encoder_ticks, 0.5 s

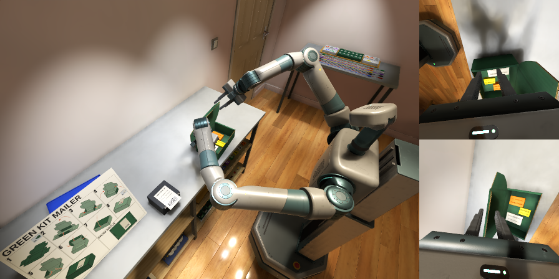R joints 132 16 -117 90 -85 64 -18, 741 -44 1151, 60 1 -80, -80 -1 -60, 35. L joints 92 32 -80 81 -77 85 -40, 697 122 971, 0 -36 -93, 100 1 0, 44. Torso joints 616. Base. Camera 338 799 1845, 32 -60 -73, -86 -51 4
3547,2227,720,3072,1080,2778,1841,35,3097,2416,1138,2972,1177,3013,1596,44,616,0,0,2048

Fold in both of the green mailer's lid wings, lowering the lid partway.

3460,2285,785,2814,1320,2981,1500,38,3238,2325,1116,2754,1172,3207,1503,44,616,0,0,2048
